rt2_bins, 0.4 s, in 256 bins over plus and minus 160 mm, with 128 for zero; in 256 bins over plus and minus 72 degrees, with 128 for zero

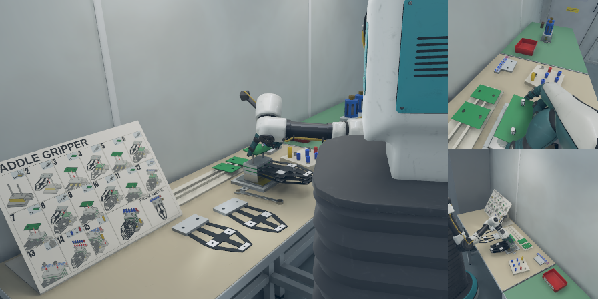R 367 -512 964, 48 -16 -86, -41 -91 -6, 58, tips 15 -2 124, 15 97 125, 7 45 62, -10 43 56, -22 42 50. Base. Camera 94 679 1394, 30 -90 -33, -95 -29 -7

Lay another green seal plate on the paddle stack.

0 129 129 103 125 136 128 140 128 128 128 128 128 128 128 128 128 128 128 128 128 128 128 128 128 128
